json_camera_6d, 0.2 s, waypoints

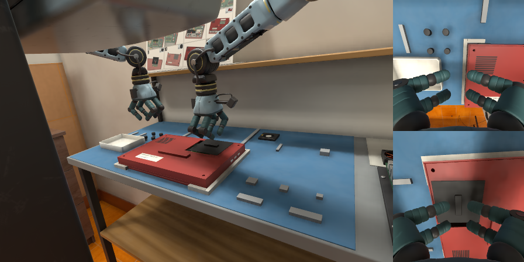R 43 25 625, 11 95 30, -60 30 -74, 24, tips 19 -20 108, 19 20 109, -19 21 108, -19 -20 108. L -174 -35 765, 11 95 29, 82 8 -57, 23, tips 19 20 109, 19 -20 109, -19 -20 109, -19 20 109. Base. Camera 1073, -11 -95 -30
{"right": {"position": [0.043, 0.025, 0.625], "rotation": [0.795, 0.095, -0.600, -0.597, 0.304, -0.742], "gripper": 0.024, "thumb": [0.019, -0.020, 0.108], "index": [0.019, 0.020, 0.109], "middle": [-0.019, 0.021, 0.108], "ring": [-0.019, -0.020, 0.108]}, "left": {"position": [-0.174, -0.035, 0.765], "rotation": [0.565, -0.305, 0.766, 0.817, 0.081, -0.571], "gripper": 0.023, "thumb": [0.019, 0.020, 0.109], "index": [0.019, -0.020, 0.109], "middle": [-0.019, -0.020, 0.109], "ring": [-0.019, 0.020, 0.109]}, "base": [0.000, 0.000, 0.000]}

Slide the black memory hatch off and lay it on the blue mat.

{"right": {"position": [0.043, 0.028, 0.626], "rotation": [0.794, 0.096, -0.600, -0.597, 0.305, -0.742], "gripper": 0.023, "thumb": [0.019, -0.020, 0.109], "index": [0.019, 0.020, 0.109], "middle": [-0.019, 0.021, 0.109], "ring": [-0.019, -0.020, 0.109]}, "left": {"position": [-0.174, -0.035, 0.765], "rotation": [0.565, -0.305, 0.766, 0.817, 0.081, -0.571], "gripper": 0.024, "thumb": [0.019, 0.020, 0.109], "index": [0.019, -0.020, 0.109], "middle": [-0.019, -0.020, 0.109], "ring": [-0.019, 0.020, 0.109]}, "base": [0.000, 0.000, 0.000]}
